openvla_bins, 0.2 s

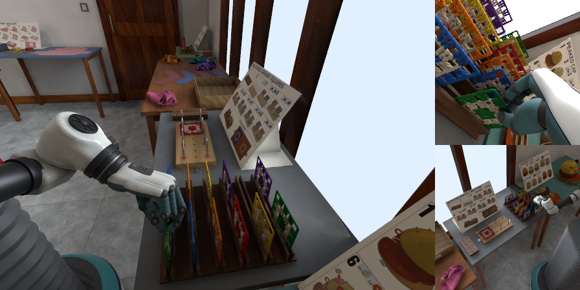R -100 154 391, 19 97 18, 97 -21 11, 1, tips 15 39 124, 24 55 125, 6 56 125, -10 40 64, -21 39 57. Base. Camera 445, 3 -83 -56

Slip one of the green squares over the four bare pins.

129 117 120 128 128 128 0 128 128 128 128 128 128 128 128 128 128 128 126 129 128 127 128 128 128
